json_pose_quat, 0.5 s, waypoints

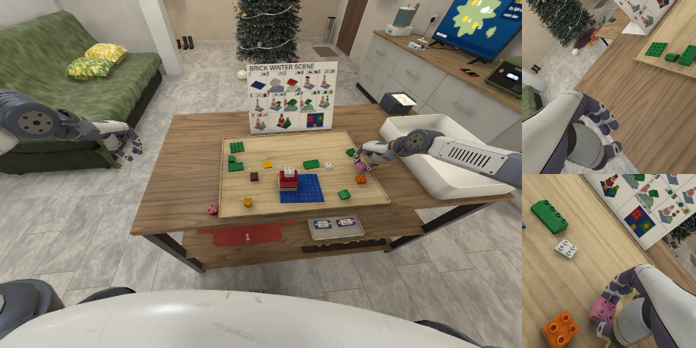R 632 -362 835, 0 0 -100, 85 52 0, 26, tips 15 26 124, 23 67 125, 6 67 125, -10 41 65, -21 39 58. L 469 429 991, 0 0 -100, -99 17 0, 16, tips 15 -31 124, 24 -62 126, 6 -62 125, -10 -40 66, -22 -39 60. Base. Head 5 51. Camera 126 6 1365, 62 6 -78, 9 -100 0
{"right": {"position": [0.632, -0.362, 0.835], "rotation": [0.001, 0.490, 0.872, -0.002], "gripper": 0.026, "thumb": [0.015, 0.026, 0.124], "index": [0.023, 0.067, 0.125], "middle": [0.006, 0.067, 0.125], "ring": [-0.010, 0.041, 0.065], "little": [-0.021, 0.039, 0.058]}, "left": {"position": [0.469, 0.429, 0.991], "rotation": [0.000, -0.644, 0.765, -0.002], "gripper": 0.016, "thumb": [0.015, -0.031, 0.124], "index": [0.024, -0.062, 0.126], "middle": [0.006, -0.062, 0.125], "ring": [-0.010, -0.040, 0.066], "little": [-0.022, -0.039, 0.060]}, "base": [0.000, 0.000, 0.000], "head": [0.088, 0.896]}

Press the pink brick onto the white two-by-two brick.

{"right": {"position": [0.632, -0.362, 0.855], "gripper": 0.010, "thumb": [0.019, 0.066, 0.106], "index": [0.021, 0.045, 0.117], "middle": [0.005, 0.048, 0.116], "ring": [-0.010, 0.040, 0.058], "little": [-0.021, 0.039, 0.054]}, "left": {"thumb": [0.015, -0.032, 0.124], "middle": [0.006, -0.063, 0.126], "little": [-0.021, -0.039, 0.060]}}
